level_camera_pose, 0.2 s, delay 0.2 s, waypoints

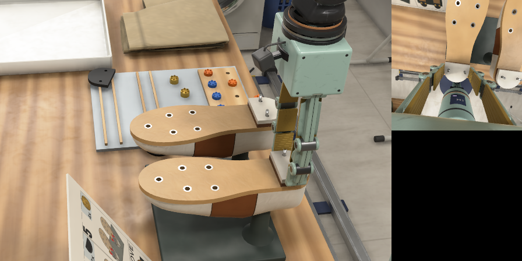R 190 679 803, 0 100 0, -17 0 98, 71. Base. Camera 1737, 3 62 79, 100 -5 0
R547670451500600500483500598071 B500500500

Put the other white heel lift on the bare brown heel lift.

R547670451500600500483500599083 B500501500
